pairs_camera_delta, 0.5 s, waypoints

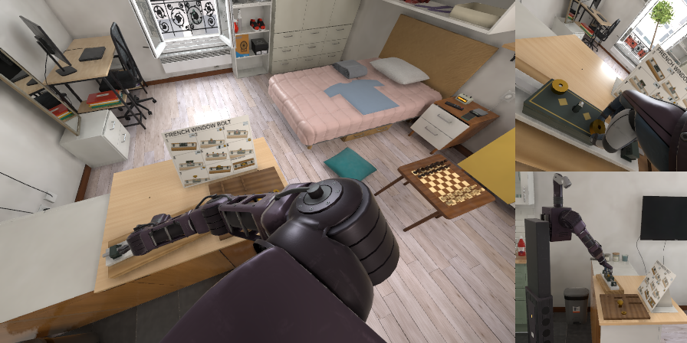R -373 230 691, -1 58 81, -28 -78 55, 10, tips 9 23 104, 13 55 105, 6 38 53, -8 34 48, -18 34 44. Base. Head -48 55. Camera 810, 0 -57 -82

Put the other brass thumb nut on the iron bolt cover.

position x=+0 y=+0 z=+0 rotation rx=+0.7 ry=-28.1 rz=-40.1 grip=+5 thumb thumb_x=+0 thumb_y=-4 thumb_z=+0 index index_x=+0 index_y=+2 index_z=+0 middle middle_x=+0 middle_y=+0 middle_z=+0 ring ring_x=+0 ring_y=+0 ring_z=+0 little little_x=+0 little_y=-1 little_z=+1 | base forward=+0 left=+0 turn_left=+0.0
